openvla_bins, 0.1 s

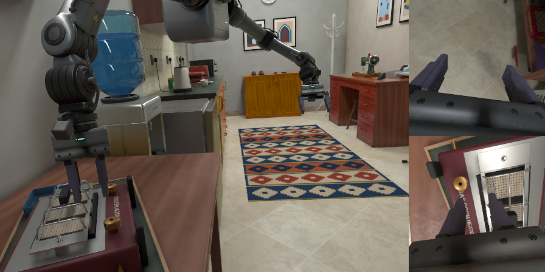R -220 109 561, 12 98 14, -95 15 -29, 40. L 477 -115 1234, -5 84 -54, -98 6 18, 94. Base. Camera 378, -8 -96 -25

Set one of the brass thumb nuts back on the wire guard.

136 131 125 135 127 129 108 128 128 128 128 128 128 255 128 128 128
